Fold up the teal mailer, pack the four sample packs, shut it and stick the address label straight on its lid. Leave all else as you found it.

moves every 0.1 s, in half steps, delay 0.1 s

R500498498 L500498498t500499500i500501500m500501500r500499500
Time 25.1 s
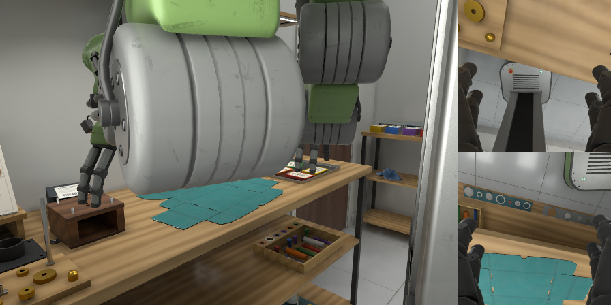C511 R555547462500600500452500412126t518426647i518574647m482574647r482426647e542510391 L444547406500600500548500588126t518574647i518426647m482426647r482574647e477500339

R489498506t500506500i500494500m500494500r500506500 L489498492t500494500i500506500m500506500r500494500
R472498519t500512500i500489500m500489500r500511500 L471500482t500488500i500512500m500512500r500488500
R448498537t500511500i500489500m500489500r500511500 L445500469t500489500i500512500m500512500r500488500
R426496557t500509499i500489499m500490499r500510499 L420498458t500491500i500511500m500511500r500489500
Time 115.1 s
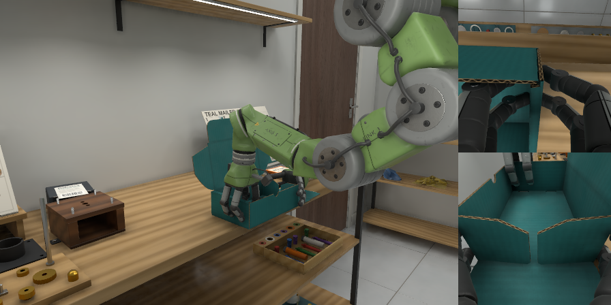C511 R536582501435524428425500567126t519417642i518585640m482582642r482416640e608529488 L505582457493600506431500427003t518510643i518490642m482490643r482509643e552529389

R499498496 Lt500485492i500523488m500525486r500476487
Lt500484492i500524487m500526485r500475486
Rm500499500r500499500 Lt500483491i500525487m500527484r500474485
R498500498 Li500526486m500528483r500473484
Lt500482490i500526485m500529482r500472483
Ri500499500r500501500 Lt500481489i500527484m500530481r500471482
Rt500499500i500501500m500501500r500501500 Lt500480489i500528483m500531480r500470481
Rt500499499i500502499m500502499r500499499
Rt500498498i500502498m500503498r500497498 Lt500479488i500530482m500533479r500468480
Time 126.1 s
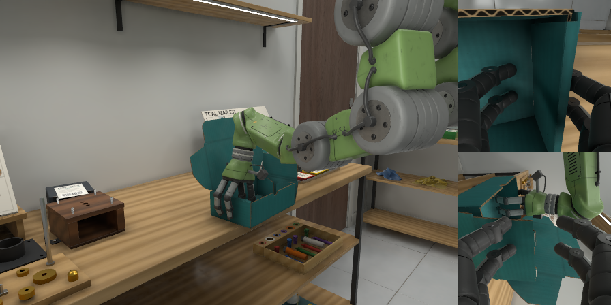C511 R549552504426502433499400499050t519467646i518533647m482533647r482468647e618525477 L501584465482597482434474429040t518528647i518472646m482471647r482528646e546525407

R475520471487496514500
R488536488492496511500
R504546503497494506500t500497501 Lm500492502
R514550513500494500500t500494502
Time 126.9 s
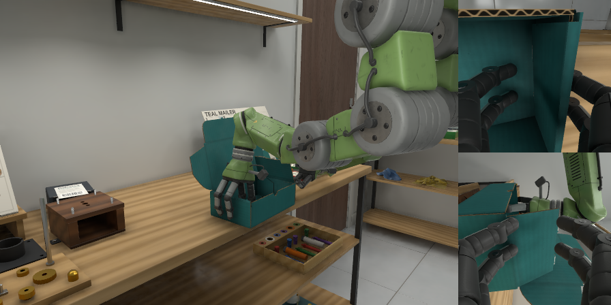C511 R547565503431494428504400504041t518476645i518533647m482533647r482469646e614529485 L501584465482597482434474429039t518528647i518472646m482472647r482528646e546525407

R491502484532500470500t500481503r500495501
R489502482535500468500t500478503r500495501
R487502481535500466500t500475503r500497500
R486504479535500466500t500473503i500501500r500501500
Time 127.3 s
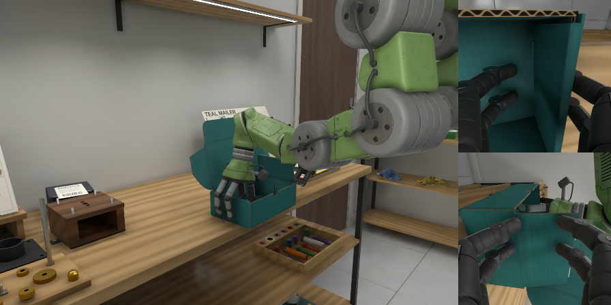C511 R545565501434529430480404479040t518477644i518533647m482533647r482464647e616529476 L501584465482597482434474429039t518528647i518473646m482472647r482528646e546525407

R486508479537500466500t500471503
R487500483539500469500t500494500r500500499 Li500489503
R487500485537502468500t500517498i500486497m500487497r500513497
R487500485537502466500t500526497i500479495m500479495r500521495
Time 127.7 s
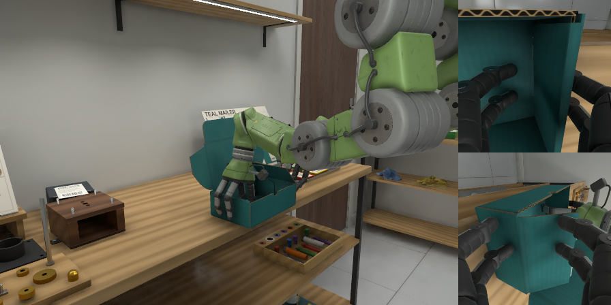C511 R543567498444557440461418458065t518453647i518534646m482533647r482465646e617528468 L501584465482597482434474429039t518528647i518472647m482472647r482528646e546525407

R488502488535500466500t500515498i500487498m500488498r500513498 Li500489502
R488504488535500468500t500501501i500507502m500509502r500500501
R486506487537500468500t500498501i500515503m500516503r500496501
R488510488537500466500t500500501i500514503m500515503r500497502 Lm500492501
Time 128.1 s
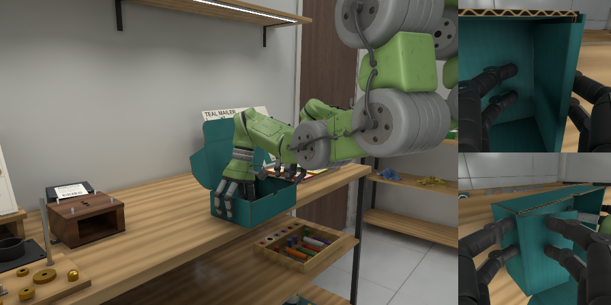C511 R542569496461582458444443441040t518468646i518524645m482524645r482470646e616526464 L501584465482597482434474430039t518528647i518473647m482472647r482528646e546525407

R490516490537500466500t500502500i500508502m500505501
R493522493537500468500t500504499i500494499m500493499r500505499
R497530495535502468500t500506499i500487498m500488498r500509498
R498536498535502468500t500506499r500509498
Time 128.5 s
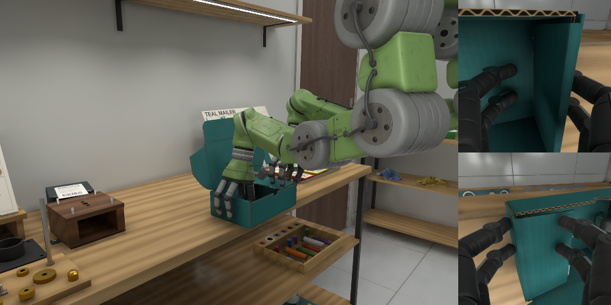C511 R541573495482597482434475429047t518468646i518531647m482531646r482469646e612527462 L501584465482597482434474429039t518528647i518472647m482471647r482528646e546525407

R498536500532502470500t500506499i500494499
R498532498530500471500 Lm500493502
R500526498525500476500r500505499 Li500488502
R500522500519500483500t500507499i500495500m500494500r500509499 Lm500494502
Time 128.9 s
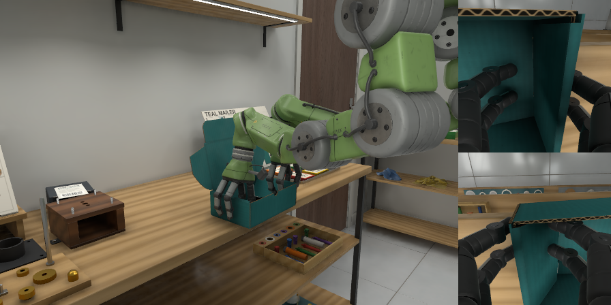C511 R541579496504600504432506427034t518473646i518523645m482523645r482474645e607527460 L501584465482597482434474429039t518528647i518472647m482471647r482528646e546525407

R502516500512502492500t500508498i500494499m500493499r500510498
R504510501504502501500t500509498i500490498m500492499r500511498
R506508503498500508500t500510498i500490497m500492499r500513497 L503500494
R506508503493500513500t500510498i500490497m500491498r500513497 L503480494
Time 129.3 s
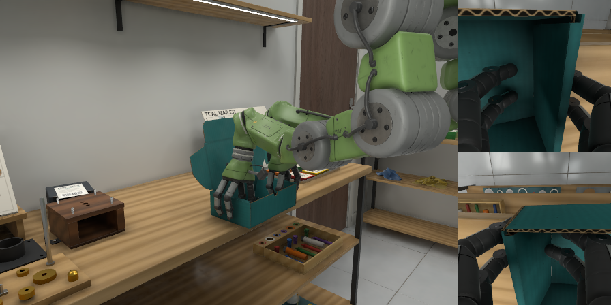C511 R542582496508599511432513428024t518477645i518517644m482518645r482478645e607529460 L501584465482597482434474430040t518528647i518472647m482471647r482528646e546525407

R506506503493500513500t500510498i500490497m500490498r500514496 L504444499
R507506503493500513500t500510497i500488496m500488496r500514496 L504412503i500503499m500503499
R507506505496500511500t500510497i500487495m500487495r500515495 L502416502i500509498m500505498
R507506505496500509500t500510497i500485495m500486495r500515495 L502438500t500503500i500507498m500503498r500503500
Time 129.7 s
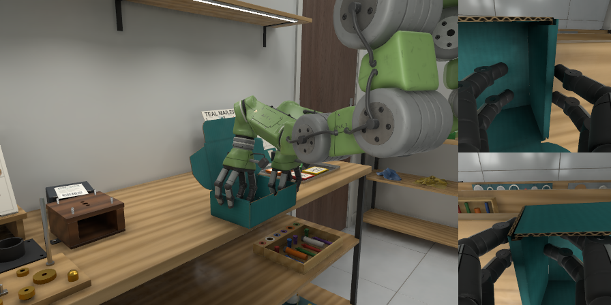C511 R542582497498600506431503427020t518481645i518517644m482518645r482482645e612530459 L501571465482596481434474430048t518528647i518463648m482467648r482528646e546519408

R507506505498500508500t500510497i500484494m500484494r500515495 L505464505503502494500
R509508506501502504500i500482493m500482493r500515495 L510482514510502488500i500501500
R507508503504502503500t500510496i500481492m500481492r500515494 L514488523522500480500t500503500i500498500m500497500r500503500
Ri500481492m500481492r500515494 L519484528532498471500
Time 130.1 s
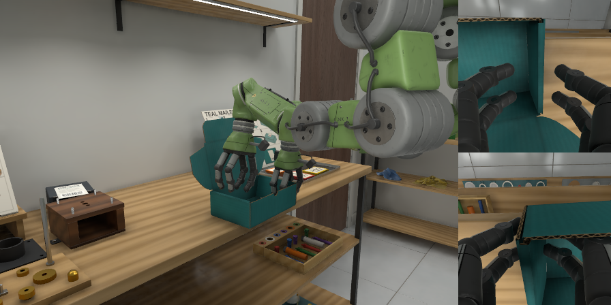C511 R543583498494600506431500427014t518484644i518514643m482515645r482485644e614531458 L503564467487598487432482429045t518530647i518469647m482470646r482530646e545515407

Rt500509497m500483492r500515494 L515486519525500476500
R504502501500500500500t500511497i500485494m500484494r500517494 Lt500501500
Rt500512496i500484493m500483493r500518493
Rt500513495i500482491m500482491r500519492 L502500500
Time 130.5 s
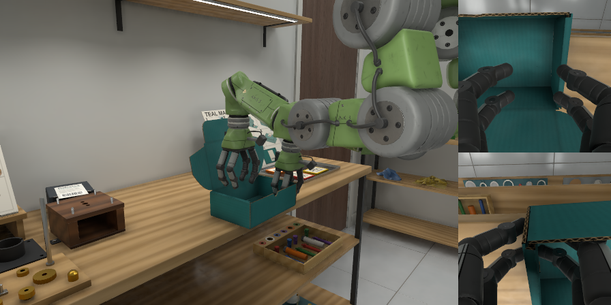C511 R543583498494600506431500427004t518488643i518508642m482509643r482489643e614532458 L505562471500600500431500428049t518533647i518467647m482467646r482532646e544515406

Rt500513494i500480490m500480490r500520491
Rt500514493i500479488m500479488r500521490 L503496505507500495500
Ri500478487m500477487 L506492511515500487500
Rt500515493i500477487m500476487r500523489 L510488520525500474500
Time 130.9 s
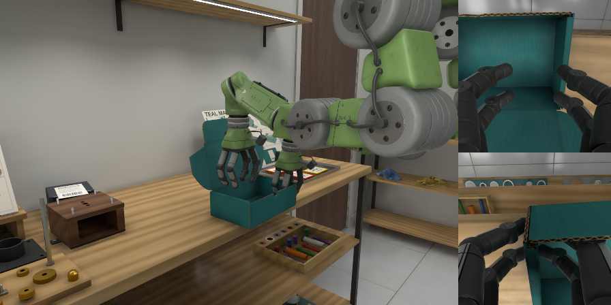C511 R543583498494600506431500427004t518488643i518508642m482509643r482490643e614532458 L506562472503600504431504428050t518533647i518467647m482467646r482532646e543515405

Rt500516492i500476486m500476486r500524488 L515484529535500466500
Rt500517492i500475485m500475485r500525487 L516480534542500461500
Rt500517491i500474484m500473484r500526486 L516480536544500460500
L517484538545500458500
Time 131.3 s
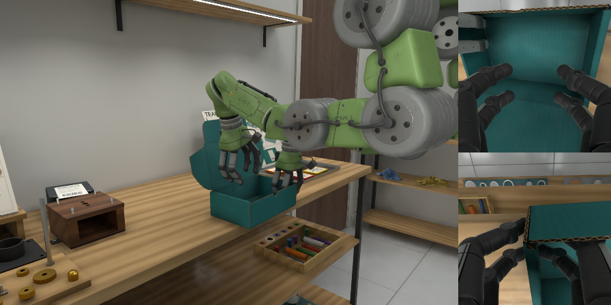C511 R543583498494600506431500427003t518489643i518508642m482509643r482490643e614532458 L509558479527592528437539433050t518533647i518467647m482467646r482532646e540515402

Rt500519490i500472482m500471482r500527484 L521486541545500458500
Ri500471482r500528484 L527488550542500461500
Rt500520489i500470481m500470481r500529483 L535494560540500463500
Rt500521489i500470480m500469480r500530482 L544500566532500470500
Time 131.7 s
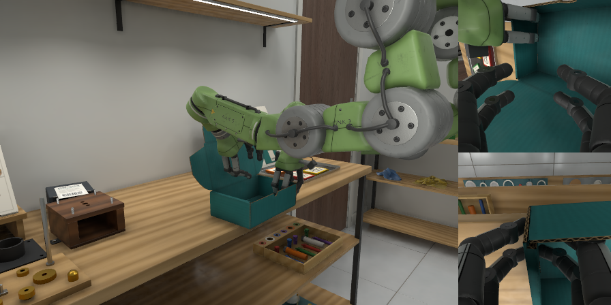C511 R543583498494600506431500427003t518489643i518507642m482509643r482490643e614532458 L516554492554564555456577454050t518533647i518467647m482467646r482532646e537519402

Rt500522488i500469479m500468479r500531481 L550506567524498480500
Rt500523487i500468478m500467478r500532480 L554508567517498487500
Ri500467477m500466477r500533479 L555510565512500488500
L550514558507500493500
